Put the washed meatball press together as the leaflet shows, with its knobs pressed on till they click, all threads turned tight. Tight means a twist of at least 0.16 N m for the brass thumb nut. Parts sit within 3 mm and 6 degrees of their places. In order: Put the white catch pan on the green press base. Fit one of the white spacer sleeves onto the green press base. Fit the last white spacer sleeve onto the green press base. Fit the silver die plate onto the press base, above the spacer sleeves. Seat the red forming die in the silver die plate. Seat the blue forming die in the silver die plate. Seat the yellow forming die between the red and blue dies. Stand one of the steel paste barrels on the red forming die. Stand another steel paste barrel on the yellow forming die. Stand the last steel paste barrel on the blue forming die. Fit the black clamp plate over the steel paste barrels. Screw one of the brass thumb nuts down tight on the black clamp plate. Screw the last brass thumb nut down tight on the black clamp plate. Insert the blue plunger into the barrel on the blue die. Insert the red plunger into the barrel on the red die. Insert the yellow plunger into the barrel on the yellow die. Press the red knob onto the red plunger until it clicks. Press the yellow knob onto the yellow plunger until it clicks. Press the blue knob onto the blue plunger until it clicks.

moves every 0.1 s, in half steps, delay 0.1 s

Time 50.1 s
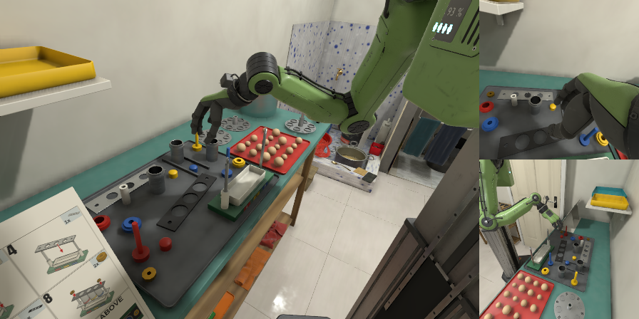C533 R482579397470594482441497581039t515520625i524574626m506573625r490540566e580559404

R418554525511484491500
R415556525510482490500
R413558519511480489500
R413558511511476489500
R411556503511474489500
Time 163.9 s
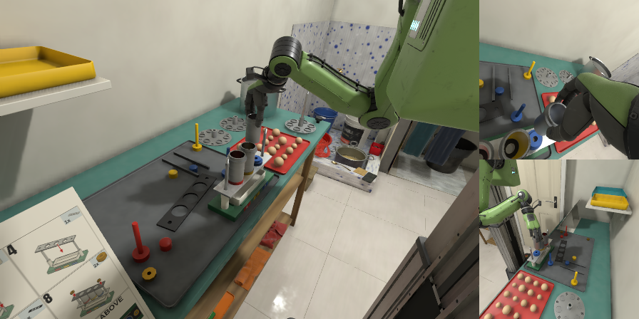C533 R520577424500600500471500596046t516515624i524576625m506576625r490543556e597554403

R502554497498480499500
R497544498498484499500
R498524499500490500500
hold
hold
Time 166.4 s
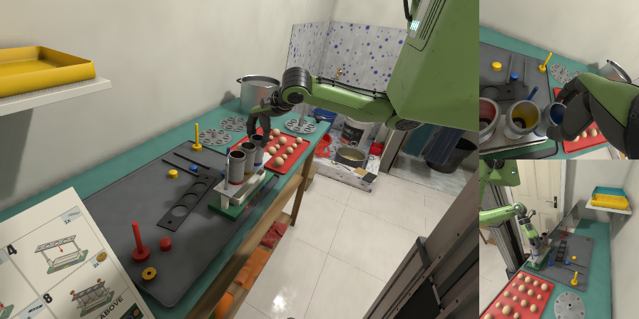C533 R522592421499600499454500589046t516515624i524576625m506576625r490543556e609553399

hold
R498500499t500511499i500495499m500495499
Rt500501500i500499500m500499500
Rt500499500i500501500m500501500
Rt500498500i500503500m500503500
Rt500497500i500504500m500504500
Rt500494500i500508500m500508500r500499502
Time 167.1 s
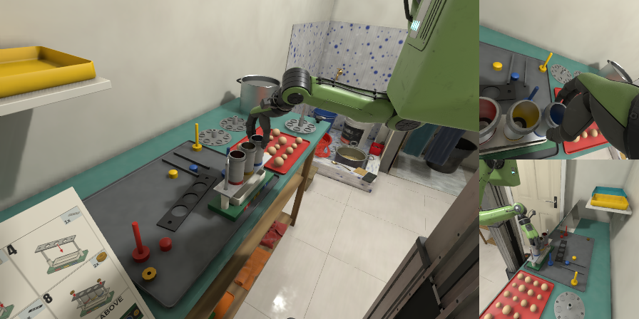C533 R522593421499600499454500589051t515512625i524578625m506578625r490543556e609553399

Ri500508500m500507500r500499505
Rt500497500r500499505
Ri500502500r500499506
Rr500499505
Rr500499504
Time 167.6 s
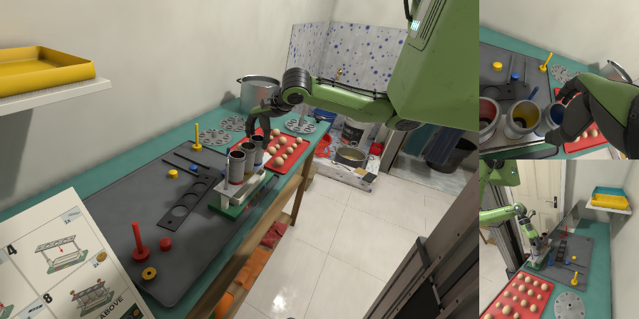C533 R522593421499600499454500589064t515507625i524586625m506586625r490541562e609553399

hold
R500494500500502500500r500500501
R500480500500508500500r500500501
R500466500500514500500
R501456498500516500500
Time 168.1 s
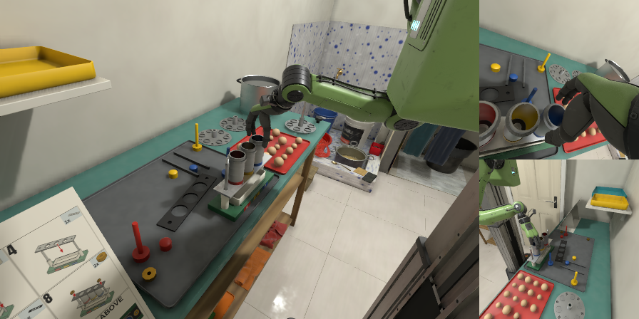C533 R522590421498600499457500590064t515507625i524586625m506586625r490540566e608553399

R500460500500514500500
R500478500500508500500
hold
hold
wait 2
R498476499500508500500t500504500i500495500m500495500
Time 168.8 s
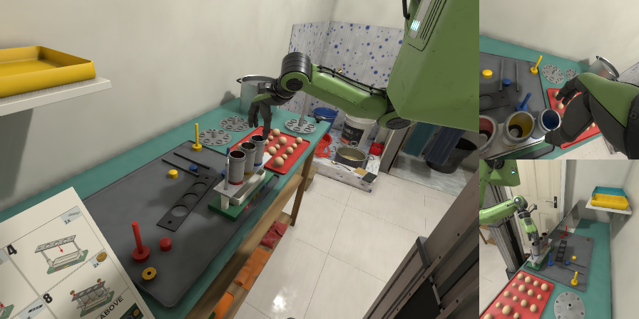C533 R522584421498600499464500593064t515507625i524586625m506586625r490540566e605553401

R498450499500518500500
R498426499504518501500t500504500i500495500m500495500
R500416500507510500500t500504500i500496500m500496500
R499424504512494496500t500504500
R497442508516480491500t500504500
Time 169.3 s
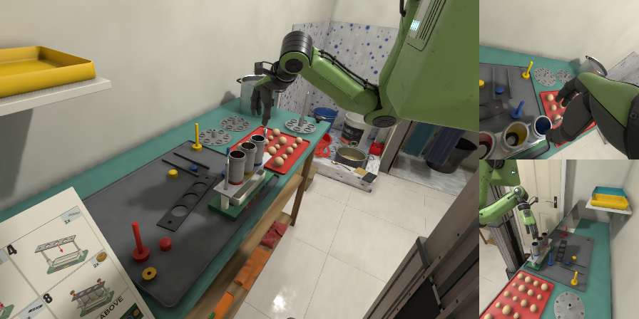C533 R522570421498600502474498597054t515511625i524581625m506580626r490540566e597554405

R493464507515472489500t500504500i500497500m500497500
R488476504512468486500t500502500i500499500m501500500
R482482505511468484500
R479488512513472485500m500501500
R478520536513480492500
